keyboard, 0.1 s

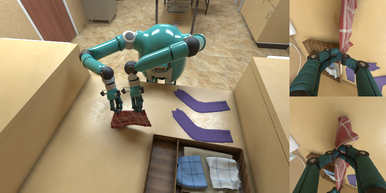R -196 737 508, 14 88 -45, 29 40 87, 0, tips 0 -4 142, 12 7 144, -12 7 145. L -59 681 473, 12 88 -47, 29 42 86, 0, tips 0 4 142, 12 -5 144, -12 -6 144. Base. Camera 878, -4 77 64, 100 5 0

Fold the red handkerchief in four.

R> d5 f4 w7 k1 j1 L> d5 f6 w6
